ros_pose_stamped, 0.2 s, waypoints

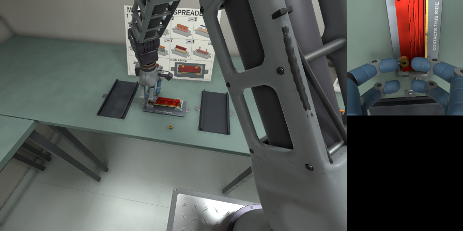R 721 374 39, -1 0 -100, -100 5 1, 17, tips 18 -16 131, 18 16 131, -18 16 130, -18 -15 130. Camera 272 203 546, 58 10 -81, 17 -98 0
pose: {position: {x: 0.7206, y: 0.3738, z: 0.0392}, orientation: {x: 0.688, y: -0.725, z: -0.002, w: 0.002}}
gripper: {position: 0.0165}
thumb: {thumb_x: 0.0183, thumb_y: -0.0163, thumb_z: 0.1308}
index: {index_x: 0.0184, index_y: 0.0162, index_z: 0.1311}
middle: {middle_x: -0.0184, middle_y: 0.0157, middle_z: 0.1304}
ring: {ring_x: -0.0184, ring_y: -0.0155, ring_z: 0.1304}

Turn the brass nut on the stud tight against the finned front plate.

pose: {position: {x: 0.7107, y: 0.3720, z: 0.0392}, orientation: {x: 0.864, y: -0.504, z: -0.002, w: 0.002}}
gripper: {position: 0.0169}
thumb: {thumb_x: 0.0183, thumb_y: -0.0169, thumb_z: 0.1307}
index: {index_x: 0.0184, index_y: 0.0163, index_z: 0.1310}
middle: {middle_x: -0.0184, middle_y: 0.0153, middle_z: 0.1305}
ring: {ring_x: -0.0184, ring_y: -0.0150, ring_z: 0.1306}
